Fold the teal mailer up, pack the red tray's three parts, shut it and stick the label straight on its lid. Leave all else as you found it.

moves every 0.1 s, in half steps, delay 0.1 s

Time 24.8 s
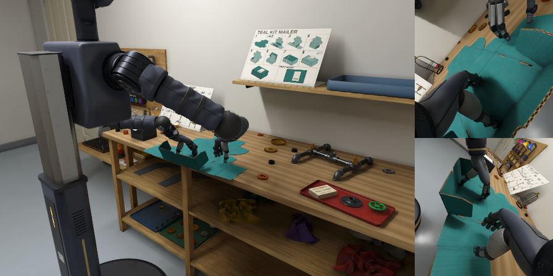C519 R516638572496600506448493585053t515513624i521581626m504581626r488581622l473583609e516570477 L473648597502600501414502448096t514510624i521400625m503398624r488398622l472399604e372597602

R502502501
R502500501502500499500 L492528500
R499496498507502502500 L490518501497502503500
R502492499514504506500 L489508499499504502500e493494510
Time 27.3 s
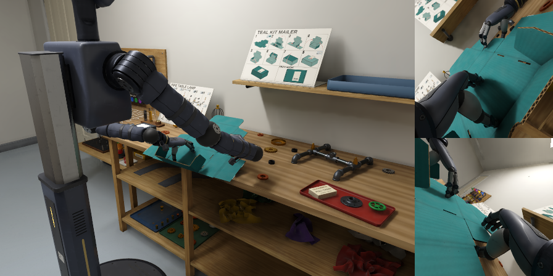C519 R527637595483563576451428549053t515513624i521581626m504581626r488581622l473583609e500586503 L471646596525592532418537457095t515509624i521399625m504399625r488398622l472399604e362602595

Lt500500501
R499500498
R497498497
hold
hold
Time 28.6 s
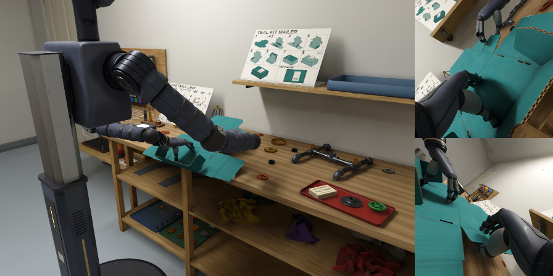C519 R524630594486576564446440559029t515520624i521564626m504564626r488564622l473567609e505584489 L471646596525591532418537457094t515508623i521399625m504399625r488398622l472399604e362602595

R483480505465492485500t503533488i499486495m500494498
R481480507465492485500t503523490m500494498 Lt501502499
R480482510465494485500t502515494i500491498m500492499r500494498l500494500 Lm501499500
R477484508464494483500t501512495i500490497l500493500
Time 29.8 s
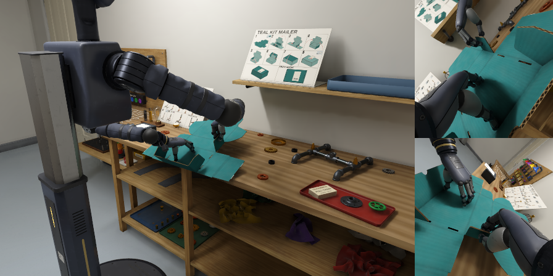C519 R515624595505599515430493571000t517542621i521555624m504558624r487562621l473556609e517565496 L471646595526591532418538457096t514511622i521399625m504400625r488398622l472399604e361602595

Rt499507501i500487494m500486492r500510501l500510501
Rt500510500r500510501l500510501
Rt501512499m501492495r500507500l501511500
Rt503521495l501509499
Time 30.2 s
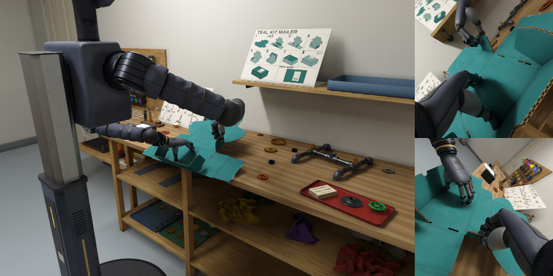C519 R515624595505599515430493571000t514536625i522548621m504552622r487570622l473564610e517565496 L471646596525591532418538457096t515511622i521399625m504398625r488398622l472399604e361602595

Rt505526490i498493496l500509499
Rt503521491l499506499
Lm500501500
hold
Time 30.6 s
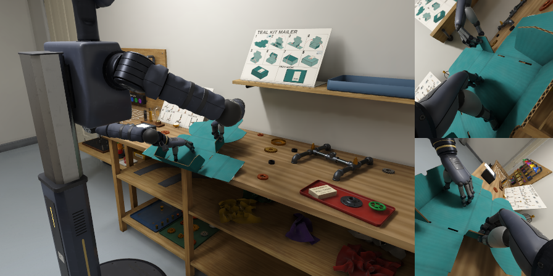C519 R515624595505599515430493571000t514538626i521550622m505553622r487575622l473576609e517565496 L471646596525591532418537457096t515511621i521399625m504397625r488398622l472399604e361602595

hold
R493504496501500498500 L499504502495500504500
R483508492505500495500 L496506501488500510500m500501500
R475516486508498492500 L495510504480500516500m500502500e513488523
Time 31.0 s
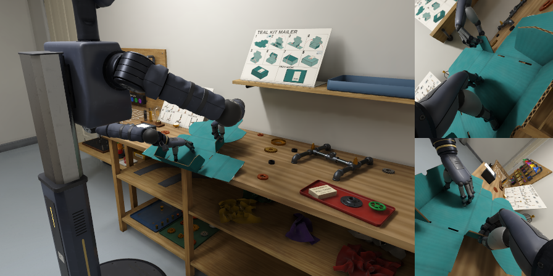C519 R514624595506599515430493571000t514538625i521549622m505552621r487576622l473577609e517565496 L471646596524592531418536456096t515512621i521399625m504397625r488398622l472399604e362601595

R471522485509498489500 L495512505473500522500e519484530
R469528486512496490500 L496516509470498525500t500497502m500502501e525482528
R469530486515494494500 L499520513470498525500t500497503m500501502
R470530483515492496500t501510496 L499522513475498522500
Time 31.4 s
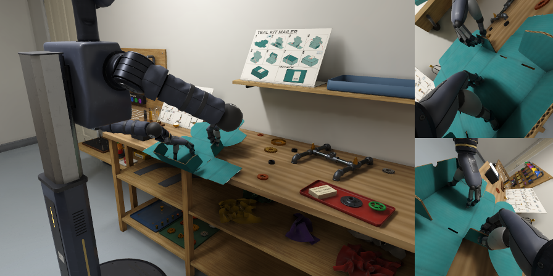C519 R510629592513597522429493570000t514537625i521550622m505551621r487576622l473577609e517568490 L470647595513598515414519453096t515511623i521399625m504400624r488398622l472399604e365599600

R467528480516492498500t502515493 L498526509481498520500t500497501
R467530478512488499500t503517492 L496528507487498514500t500495501m499498502
R466530476510486499500t505523490 L494530508492498508500t501493502m498496501
R471532479505486503500t507530487m500496498 Lt502492502m498495502
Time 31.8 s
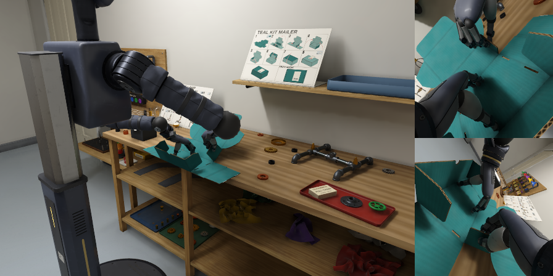C519 R504634588514593534424488564000t512535624i521550622m505549620r487576622l473577609e515572483 L471648595503600502413503452096t514513623i521399625m505402625r488398622l472399604e369596603

R482532486501486504500t508530487i499490495 Lt502491502m498495502
R490526494 Lt502491502m498495502
Lt502491503m498495502
Lt503490503m498494502
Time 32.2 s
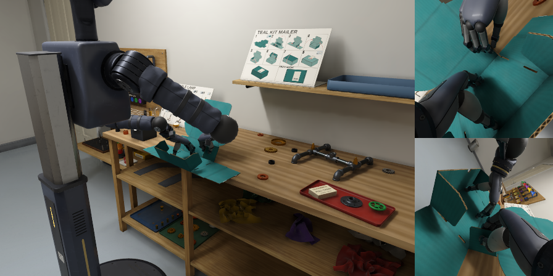C519 R500636585511591539420486558000t513540623i520555624m505552621r487576622l473577609e514574480 L470648595503600502412503452096t514512623i521399625m505401625r488398622l472399604e369596603

L496532509t503489503
Lt503489503m497493501
R505504505498500501500 L504504505498500501500t503489503
Lt503488503m497492501
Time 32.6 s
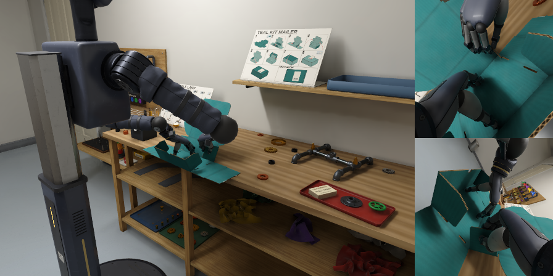C519 R500636585511591539420486558000t513540623i520555624m505552621r487576622l473577609e514574480 L470648595503600502412504452096t514510623i521399625m505401625r488398622l472399604e369596603

Lt503489502m499496500
Lm501503499
Lm502504499
Lm502504499
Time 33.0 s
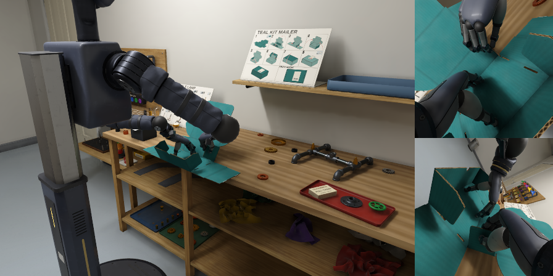C519 R501635586512591539420486558000t513540623i520555624m505553622r487576622l473577609e514574480 L470648595503600501412503452095t516507624i521399625m502394626r488398622l472399604e369596603

R491518498499498502500 L502518506500498500500t502492502m501502500
R486528496497496505500 L498532509501496502500t502492502
R488530495495494505500 L496536507499494504500
L496536507499496504500m500500501
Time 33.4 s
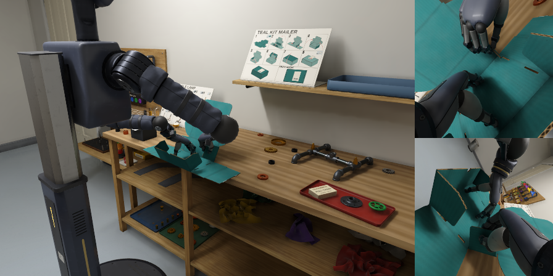C519 R500636586511591539420485558000t513540623i520556624m505553622r487576622l473577609e514574480 L471648596502600501412503452095t515509624i521399625m504399625r488398622l472399604e370596603

R499524502 L496536507
L494536508
hold
R498522501497500503500 Lm499499502
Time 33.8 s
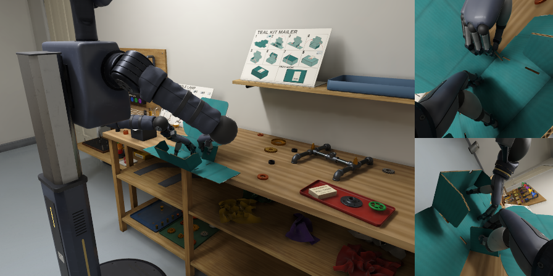C519 R499637585510592539419485557000t514541623i520557624m505553622r487576622l473577609e513575480 L471648596502600501413502451095t515509624i521399625m505399624r488398622l472399604e370596603

R498522499497504503500
R492522494497510503500 L493538506t502489503m499499503
R486522487496516501500 L493540506t502488503m498499503
R483522484497516503500
